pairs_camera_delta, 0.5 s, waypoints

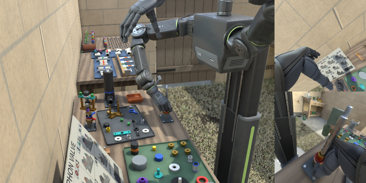R 154 95 1298, 34 76 55, 49 36 -79, 25, tips 13 14 91, 13 65 91, 5 37 62, -8 34 55, -18 33 50. L 12 -150 681, 3 91 41, 96 -14 25, 81, tips 13 10 103, 18 -89 104, 3 -90 105, -11 -90 102, -24 -88 86. Base. Camera 1522, -3 -91 -40

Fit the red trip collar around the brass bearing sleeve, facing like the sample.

R: position x=+0 y=+0 z=+0 rotation rx=-0.1 ry=-0.3 rz=-0.1 grip=-9 thumb thumb_x=+1 thumb_y=+4 thumb_z=+0 index index_x=+1 index_y=-10 index_z=+0 middle middle_x=+0 middle_y=+0 middle_z=+0 ring ring_x=+0 ring_y=+0 ring_z=+0 little little_x=+0 little_y=+0 little_z=+0 | L: position x=+0 y=+0 z=+0 rotation rx=-0.1 ry=+0.0 rz=+0.0 | base forward=+0 left=+0 turn_left=+0.0
